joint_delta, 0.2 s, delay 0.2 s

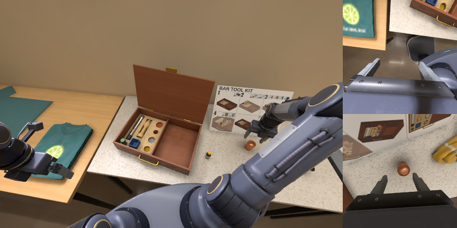R joints 54 24 1 99 -18 43 -4, 299 -551 107, 0 1 -100, -60 -80 0, 70. L joints 7 -15 -5 119 -22 73 -25, 271 329 302, 0 0 -100, -34 -94 0, 110. Torso joints 576. Base. Head -14 50. Camera 46 -20 765, 62 -15 -77, -24 -97 0

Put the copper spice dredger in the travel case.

R512508498480505506483500 L500500500500500500500500 B500500500 E500500
